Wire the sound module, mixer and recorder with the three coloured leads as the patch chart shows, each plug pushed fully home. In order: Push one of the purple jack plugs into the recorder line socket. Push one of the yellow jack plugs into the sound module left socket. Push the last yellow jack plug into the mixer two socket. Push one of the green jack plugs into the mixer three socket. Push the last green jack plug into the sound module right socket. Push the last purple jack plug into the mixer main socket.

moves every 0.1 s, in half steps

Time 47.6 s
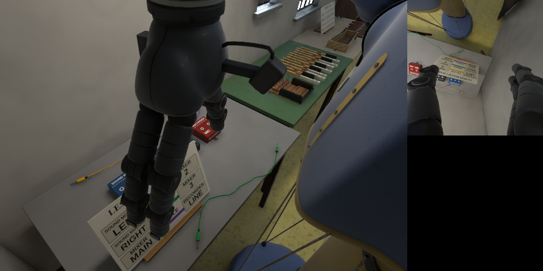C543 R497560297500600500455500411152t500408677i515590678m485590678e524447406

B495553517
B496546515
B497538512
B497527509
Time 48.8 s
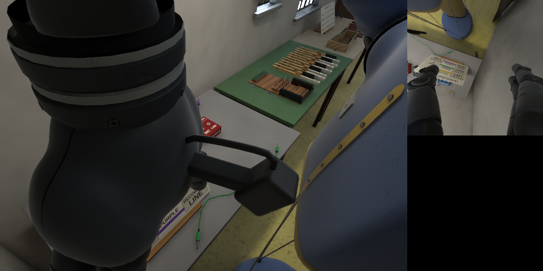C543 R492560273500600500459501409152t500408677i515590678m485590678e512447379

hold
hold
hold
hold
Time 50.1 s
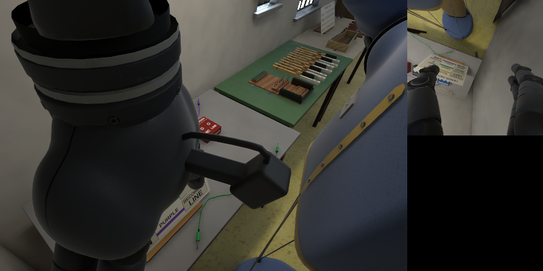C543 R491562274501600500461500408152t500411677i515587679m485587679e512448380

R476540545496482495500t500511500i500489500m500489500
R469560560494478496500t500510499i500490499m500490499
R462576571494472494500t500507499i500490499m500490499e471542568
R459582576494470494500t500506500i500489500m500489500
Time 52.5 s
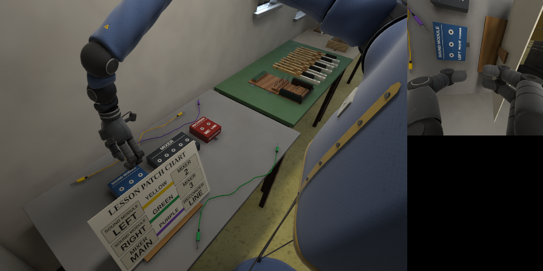C543 R441662384512598483579480442028t500474658i515524660m485524660e501512454

R464574588497470510500e509588543
R462572590497470510500e513590542
R464570589499470509500e509578531
R465572591500470511500e509578526
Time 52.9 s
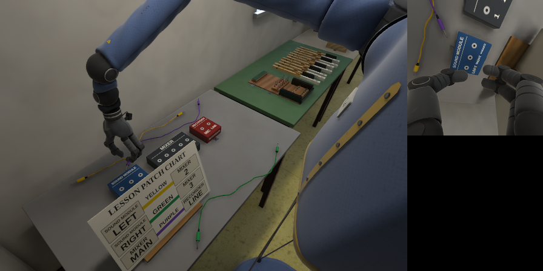C543 R433678404511598483591484463027t500474658i515524660m485524660e504529463

R462570590498472511500e511572524
R465572591498472511500e513580523
R467574591500472511500e507578512
R469576586500474511500e510586509
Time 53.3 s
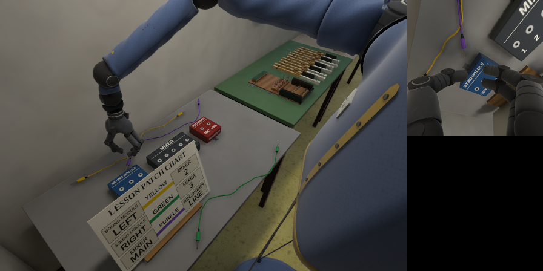C543 R426694424508598483598489483027t500474658i515524660m485524660e506545468

R473574573500478511500e508578504
R481566554499484509500
R488558532500490506500
R492540513
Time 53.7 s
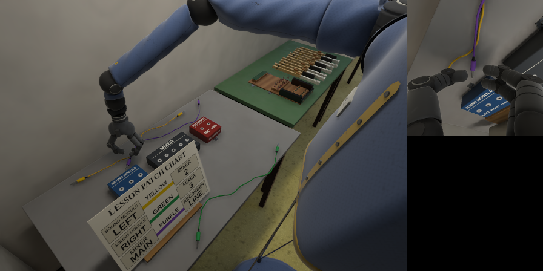C543 R422709435505598482600493494027t500474658i515524660m485524660e507558467

R497520503501498504500
hold
hold
hold
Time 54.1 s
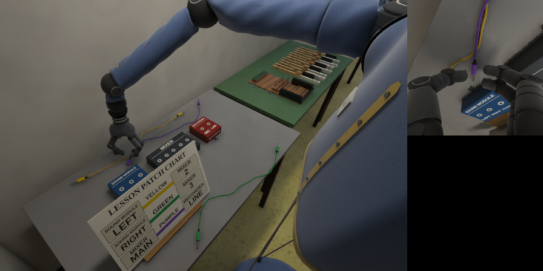C543 R421710436504598482600495495027t500474658i515524660m485524660e507560467

hold
hold
R502496495
R502494493
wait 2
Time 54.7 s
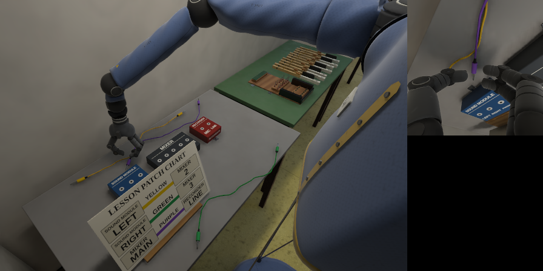C543 R421710435504598482600495494027t500474658i515524660m485524660e507559467

hold
R501502497501494502500
R501508497501488502500e497524492
R501516497499480504500e500530494
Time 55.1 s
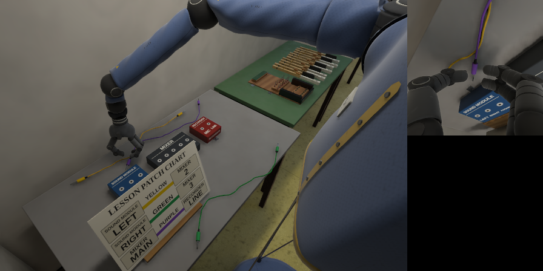C543 R422711435504598482600496500027t500474658i515524660m485524660e507561467

R501524497500474506500e497530491
R499528496500476506500e495522485
R501530496499482504500
R501528497
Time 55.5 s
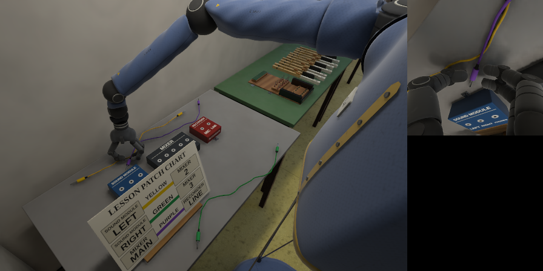C543 R421718435504598482599499516027t500474658i515524660m485524660e506565465

R503524497501498502500
R502514499
R502508499
hold
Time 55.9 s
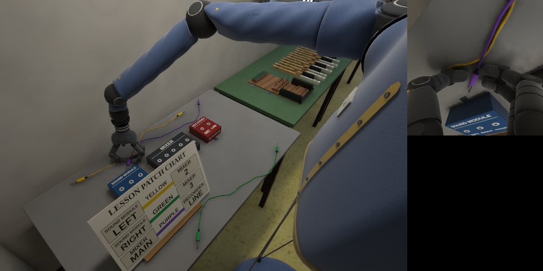C543 R421721435503598483599500516027t500474658i515523659m485524660e505568464

hold
Ri500501501
hold
R501502497i500501502
R501504497
R501508497i500501502
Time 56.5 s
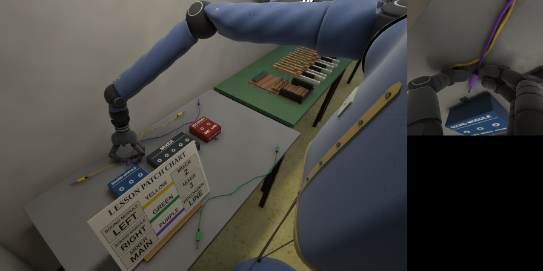C543 R421721435503599483599500516027t500474658i515524659m485524660e505568464

hold
Ri500502503
Ri500502504
hold
Rt500504500i500499503m500496500
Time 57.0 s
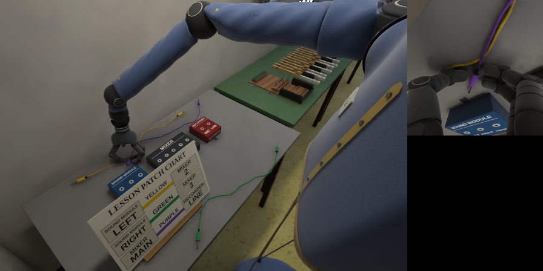C543 R421722435503599483599500516027t500475658i515524658m485524660e505568463

R501500497t500505500i500497502m500495500
R501496497m500495500
R501496496t500503500i500497501m500495500
R502496495t500503500i500496501m500495500
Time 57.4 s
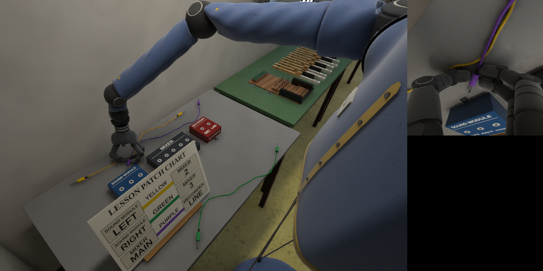C543 R421721435503599483599500516017t500480658i515520659m485518660e505568464

Ri500496501m500495500
Rt500503500i500496501m500495500
Rt500503500i500496501m500495500
Rt500504500i500496500m500495500
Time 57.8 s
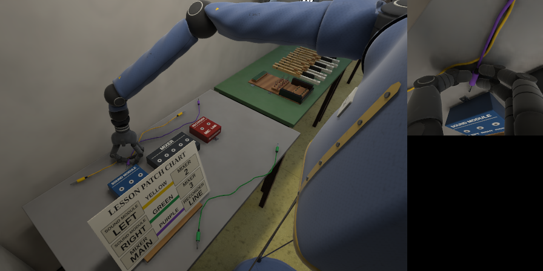C543 R421721435503598483599500516009t500483659i515516660m485512660e506568464

Rt500499500i500495500m500499500
Rt500501499i500499500m500498499
Rt500504498i500498499m500496498
Rt500506497i500497498m500495497
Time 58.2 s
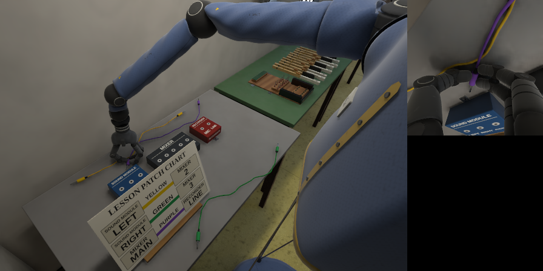C543 R421721435503598483599500516008t500483659i515514660m485512660e506568464

hold
hold
Rm500495498
hold
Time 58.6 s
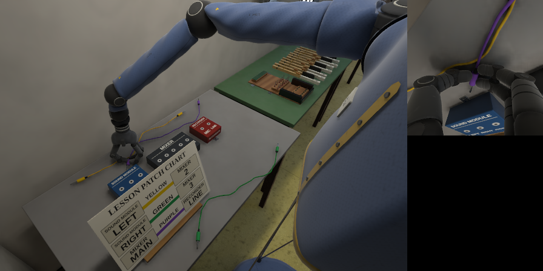C543 R421721435503598483599500516007t500483659i515514660m485512660e506568464

R502498499
hold
R502498499
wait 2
R507478502501504497500t500508496i500495498m500493497
R513456506502510493500t500509495i500494497m500492496
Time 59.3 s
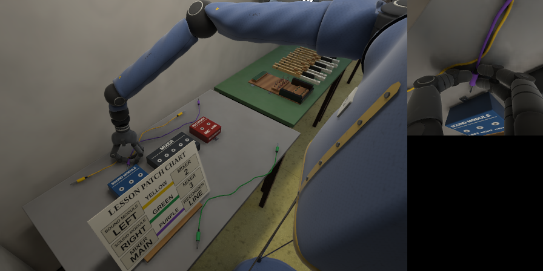C543 R422720435503598483599499515007t500483659i515513659m485512661e506567465

R524432515503524484500
R540418522504538475500t500509495m500491495
R553410530501550468500
R562406535498556465500
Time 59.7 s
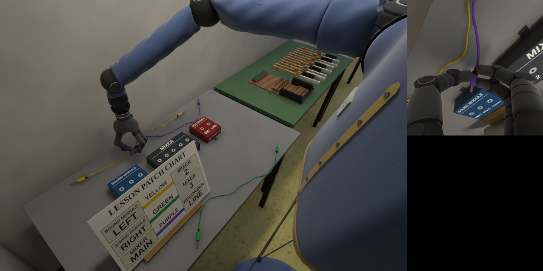C543 R430704440514597482598484489006t500483659i515512659m485512661e509558470

R566410540495560462500
R569410543493562462500
R573412542491562463500
R577414542487562464500e550476546
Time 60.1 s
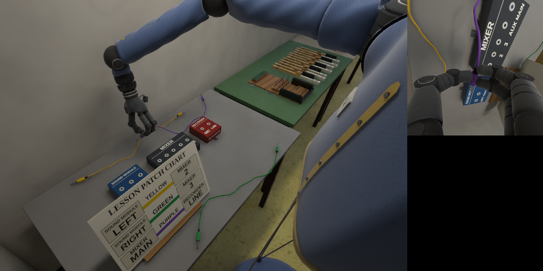C543 R444686449526591469577461450006t500483659i515512659m485512661e519553481

R579416542484562467500e560466555
R579414542485562469500e575460560
R579418542486558473500e586454561
R580420539487554477500e600454560
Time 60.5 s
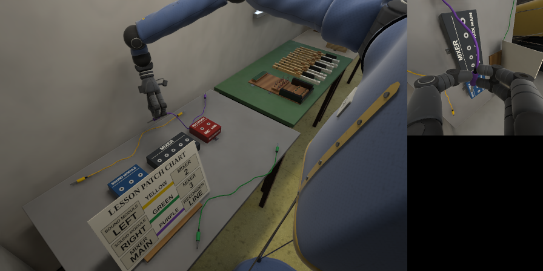C543 R460669458525582448540442429006t500483659i515512659m485512661e538544495

R581418537490552478500e614464563
R583422536492552477500e620464557
R585418535494552477500e626464548
R591416535495552474500e635476543
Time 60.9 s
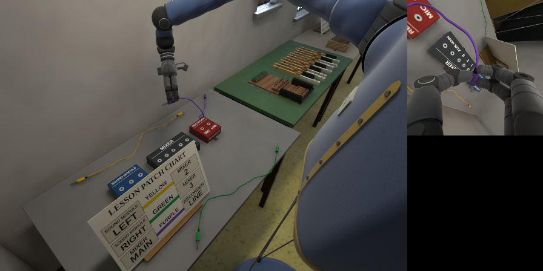C543 R478652466515576436501436424006t500483659i515512659m485512661e567535508

R593416534497552469500e629488534
R593416534497552463500e620490527
R588420532497552456500
R580428528494554449500
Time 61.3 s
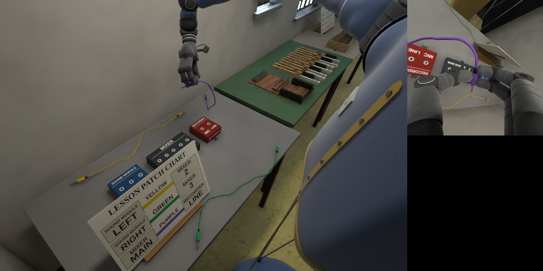C543 R497635473507572431456440433006t500483659i515512659m485512661e595532515

R554450521491552450500
R524482515489548457500
R503526509485542465500
R497564510485540471500
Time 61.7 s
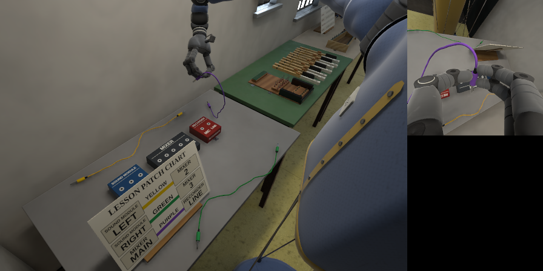C543 R503631477502565424420456459006t500483659i515512659m485512661e605537516

R509594520482538473500
R528606530477538472500
R541610536473538472500
R541600536469536473500
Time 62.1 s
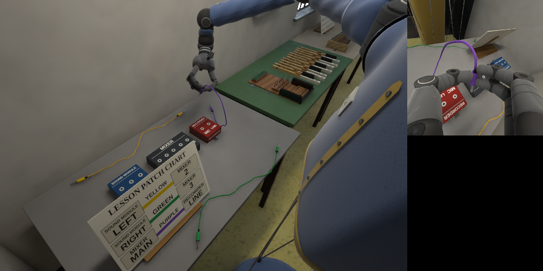C543 R508652483493552415405471490006t500483659i515512659m485512661e607551516

R534592536468536475500
R528584530469534479500e502566493
R527578527470532483500e507562495
R523568522474528486500e514558491
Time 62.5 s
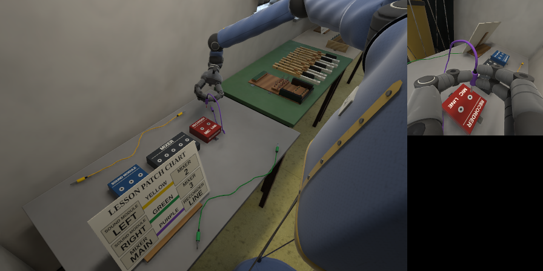C543 R513670490479533408402488518006t500483659i515512659m485512661e609564515

R521564518480524490500e518560491
R516556514483520493500e517560489
R512552510485516495500e509558488
R508548505490512497500
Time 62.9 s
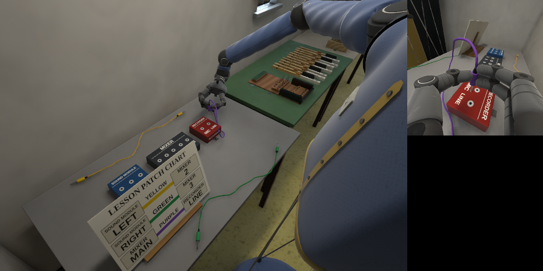C543 R517683494468522408405499532006t500483659i515512659m485512661e612575513

R503534501496508499500
R501514497
hold
hold
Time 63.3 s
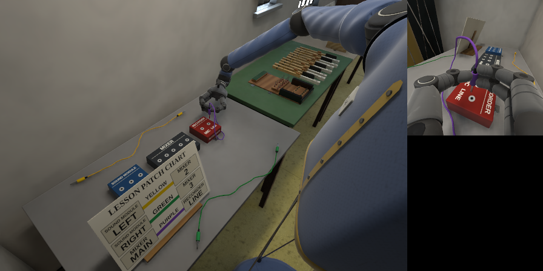C543 R517688495465520408407500535006t500483659i515512659m485512661e613580512

hold
hold
R499496496
hold
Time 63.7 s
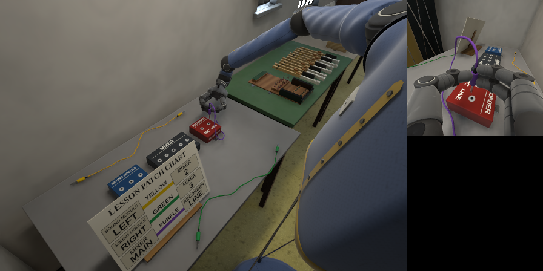C543 R517688495465520408407499536006t500483659i515512659m485512661e613580512

hold
R501496496
hold
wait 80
R501502496501500502500
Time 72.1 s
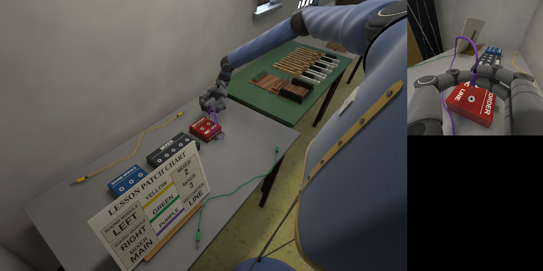C543 R517688495465520408407499536006t500483659i515512659m485512661e613580512

R502510495501500504500t500514492i500491495m500487493
R504518494503500508500t500519488i500487493m500483490
R504524494504500511500t500520487i500487492m500482489
R505526496503502509500i500487492m500481489
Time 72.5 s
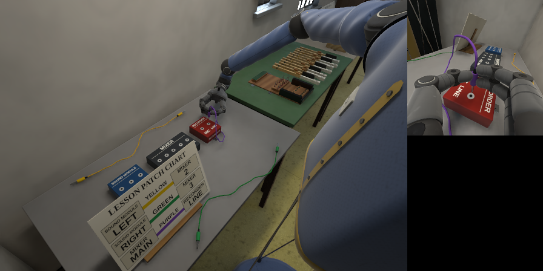C543 R517693494464520409407493535005t500484659i515511659m485513661e613583512

R503524497502502506500i500487493
R503524497t500520487
R501522496501500502500
R501522496
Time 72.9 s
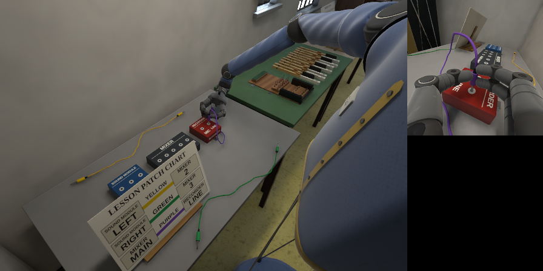C543 R517699494463519409407491536005t500484659i515511659m485512661e611587510

R501524497
R500522500
R501524497
R501524497
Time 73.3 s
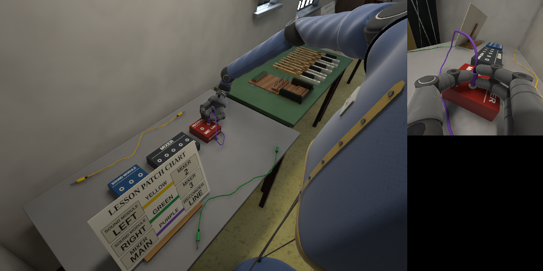C543 R517703494463519409407491536005t500484660i515511659m485512661e608590509

R501528497
R501524497
R502520499
hold
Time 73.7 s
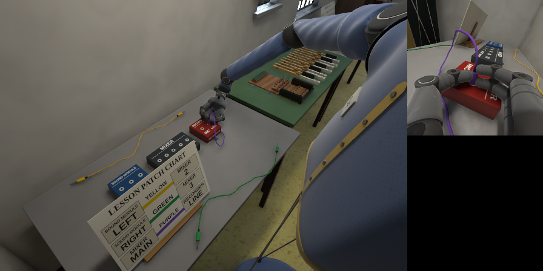C543 R517705494463519409407491536005t500484660i515511659m485512661e606592508

hold
hold
R504508499t500519487i500488493m500483490
R503498497t500508493i500498497m500495494
R503496497t500495499i500509501m500507498
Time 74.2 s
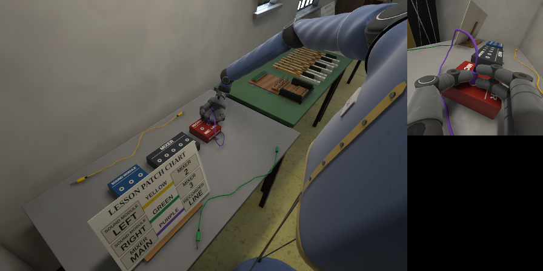C543 R517705494463519409407492536005t500484660i515511659m485512661e607592509

Rt500490501i500513502m500512499
R503494497t500489501i500514502m500513500
R502488499t500494500i500508501m500507501
R505480513503498501500i500502500
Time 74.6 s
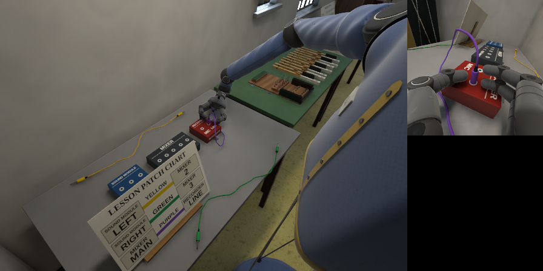C543 R517705494463519409407491536028t500474659i515525660m485524660e608591509

R506472528505498502500t500501499
R496466537513494506500
R488462543520490510500
R471458538527484516500
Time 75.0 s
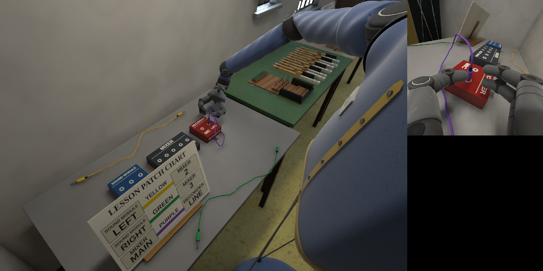C543 R517699502466526410406484531027t500474658i515524660m485524660e604583511

R450464520534480518500e427448505
R431468504539478520500e425452504
R416478479541474519500e423456498
R399486456542468521500
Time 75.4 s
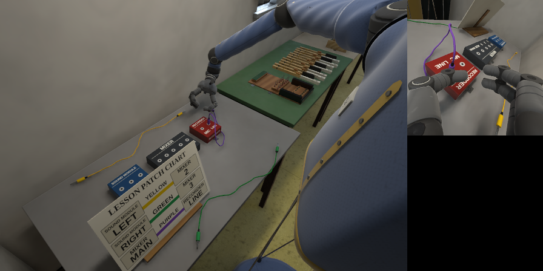C543 R504693505475545414407465509027t500475658i515524660m485524660e593571513

R389496434538466518500
R390504425535468515500
R394508417533470514500
R400510417529470515500
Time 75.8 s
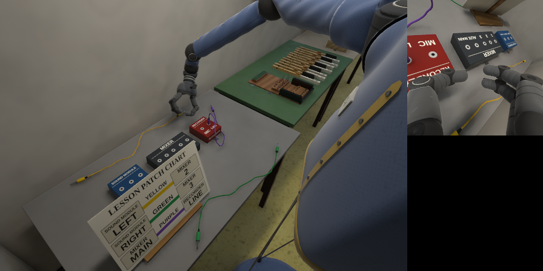C543 R480695490488563423413455477027t500475658i515524660m485524660e573564510

R404512416529470515500
R402512412529470515500e390482459
R402512412527468516500e387482452
R400512413528466520500e390488448
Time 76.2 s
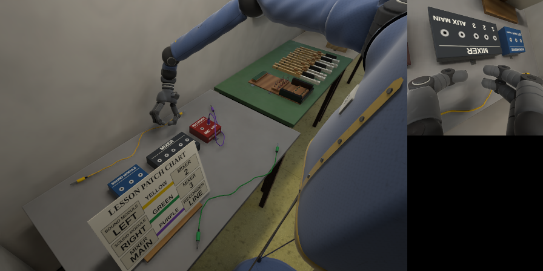C543 R459698473496576435428453449027t500475658i515524660m485524660e551559502

R405514413529464521500e401506449
R401506414528462524500
R403508414526458525500
R402504416526456525500e406502428
